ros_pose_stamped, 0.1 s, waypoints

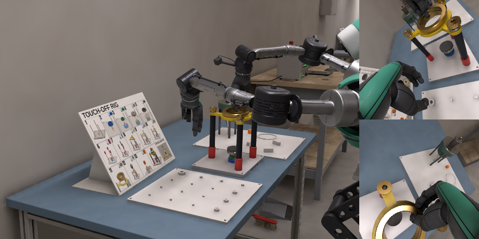R 538 -40 208, -14 29 -95, 50 -81 -32, 8, tips 17 30 125, 21 53 124, 4 53 125, -13 48 121, -26 55 107. L 590 206 172, 0 0 -100, -34 94 0, 33, tips 15 -23 124, 24 -71 125, 6 -71 125, -10 -40 66, -21 -39 59. Base. Camera -86 1592 587, 46 -86 -24, -88 -47 1
right_pose: {position: {x: 0.5380, y: -0.0396, z: 0.2084}, orientation: {x: -0.950, y: -0.266, z: 0.030, w: 0.159}}
right_gripper: {position: 0.0082}
right_thumb: {thumb_x: 0.0174, thumb_y: 0.0301, thumb_z: 0.1252}
right_index: {index_x: 0.0210, index_y: 0.0532, index_z: 0.1242}
right_middle: {middle_x: 0.0042, middle_y: 0.0532, middle_z: 0.1246}
right_ring: {ring_x: -0.0127, ring_y: 0.0483, ring_z: 0.1212}
right_little: {little_x: -0.0263, little_y: 0.0547, little_z: 0.1072}
left_pose: {position: {x: 0.5900, y: 0.2065, z: 0.1718}, orientation: {x: -0.171, y: 0.985, z: -0.001, w: 0.001}}
left_gripper: {position: 0.0331}
left_thumb: {thumb_x: 0.0151, thumb_y: -0.0227, thumb_z: 0.1244}
left_index: {index_x: 0.0238, index_y: -0.0705, index_z: 0.1250}
left_middle: {middle_x: 0.0060, middle_y: -0.0709, middle_z: 0.1250}
left_ring: {ring_x: -0.0098, ring_y: -0.0403, ring_z: 0.0660}
left_little: {little_x: -0.0211, little_y: -0.0389, little_z: 0.0593}
base: {forward: 0.0000, left: 0.0000, turn_left: 0.000}

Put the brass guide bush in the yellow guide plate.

right_pose: {position: {x: 0.5420, y: -0.0488, z: 0.2071}, orientation: {x: -0.951, y: -0.264, z: 0.031, w: 0.159}}
right_gripper: {position: 0.0128}
right_thumb: {thumb_x: 0.0164, thumb_y: 0.0321, thumb_z: 0.1232}
right_index: {index_x: 0.0210, index_y: 0.0642, index_z: 0.1252}
right_middle: {middle_x: 0.0042, middle_y: 0.0622, middle_z: 0.1246}
right_ring: {ring_x: -0.0127, ring_y: 0.0563, ring_z: 0.1212}
right_little: {little_x: -0.0273, little_y: 0.0617, little_z: 0.1082}
left_pose: {position: {x: 0.5900, y: 0.2048, z: 0.1727}, orientation: {x: -0.178, y: 0.984, z: 0.001, w: 0.003}}
left_gripper: {position: 0.0324}
left_thumb: {thumb_x: 0.0151, thumb_y: -0.0223, thumb_z: 0.1245}
left_index: {index_x: 0.0236, index_y: -0.0697, index_z: 0.1249}
left_middle: {middle_x: 0.0052, middle_y: -0.0704, middle_z: 0.1249}
left_ring: {ring_x: -0.0099, ring_y: -0.0404, ring_z: 0.0657}
left_little: {little_x: -0.0209, little_y: -0.0396, little_z: 0.0586}
base: {forward: 0.0001, left: -0.0002, turn_left: -0.001}
